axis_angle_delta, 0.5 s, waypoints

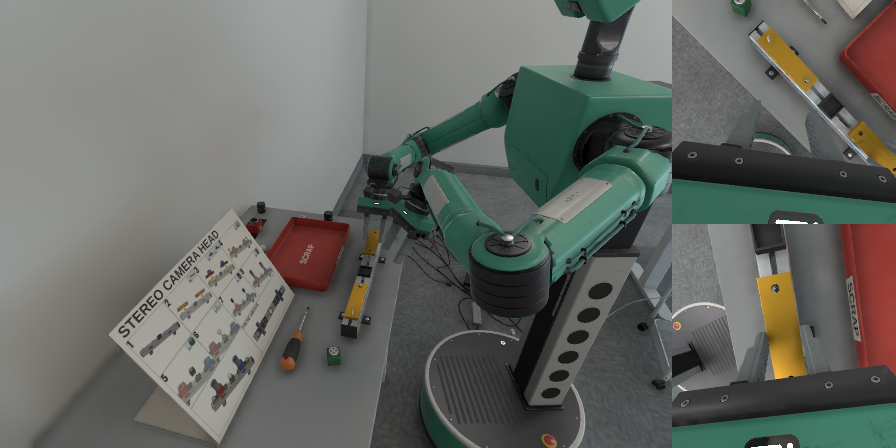R 520 -51 89, 11 38 -92, 97 -26 0, 35. L 494 151 185, 40 16 -90, 36 -93 0, 50. Base. Camera 633 900 744, 0 -84 -54, -100 0 -1

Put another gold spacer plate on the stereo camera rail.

right position: 0.0 0.0 -2.1; rotation: -0.13 -0.97 0.21 0.1; gripper: 2.5
left position: 0.0 0.0 0.0
base: 0.0 0.0 0.0
